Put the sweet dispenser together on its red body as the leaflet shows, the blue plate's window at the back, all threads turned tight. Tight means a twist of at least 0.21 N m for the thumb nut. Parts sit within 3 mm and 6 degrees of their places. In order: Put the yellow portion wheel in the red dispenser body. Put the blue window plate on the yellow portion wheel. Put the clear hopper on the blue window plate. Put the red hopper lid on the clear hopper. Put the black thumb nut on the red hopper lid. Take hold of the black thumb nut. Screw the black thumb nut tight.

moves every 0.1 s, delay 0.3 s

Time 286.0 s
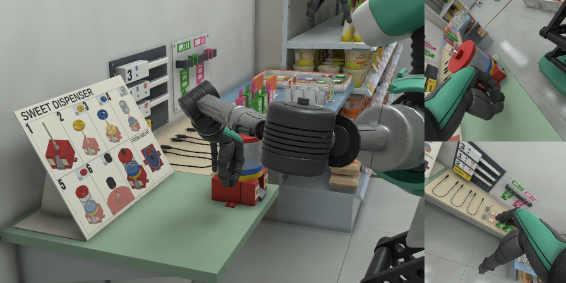C518 R586537658501600500411501546096t515488623i521606624m504606625r487607622l472604602e658554640 L509609525500600499454500411022t515472624i522435625m504434625r488440622l472439609e528555430

L507461534
L508467539500499500500
L509474543
L510483541
L508490536
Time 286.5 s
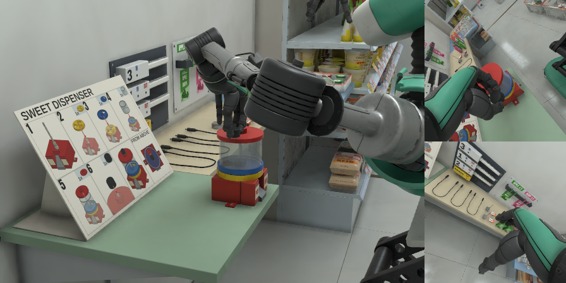C518 R586537658501600500411501546096t515488623i521606624m504606625r487607622l472604602e659554640 L512584540500600499454499411022t515472624i522435625m504434625r488440622l472439609e525543442

L506495528
L504498519
L503499509
L501500503
L500500500
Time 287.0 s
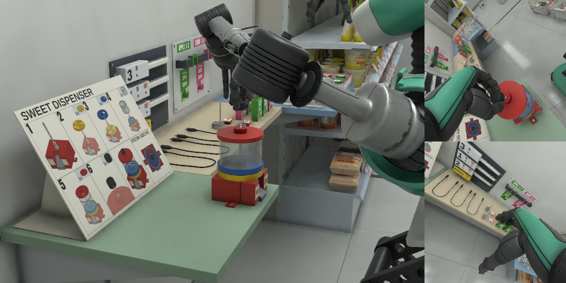C518 R586537658501600500411501546096t515488623i521606624m504606625r487607622l472604602e659554640 L516575559500600499454499411022t515472624i522435625m504434625r488440622l472439609e522536459

hold
L500501499
L500506499
L500512499t503480494r500501500
L500517499
L500519499
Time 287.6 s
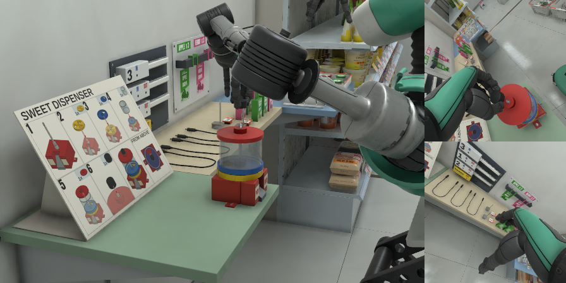C518 R586537658501600500411501546096t515488623i521606624m504606625r487607622l472604602e659554640 L517575562500600499455499411022t515472624i522435625m504434625r488440622l472439609e522536461

L500516499
L501511499e500500499
L501508499
L501507500
L500505500
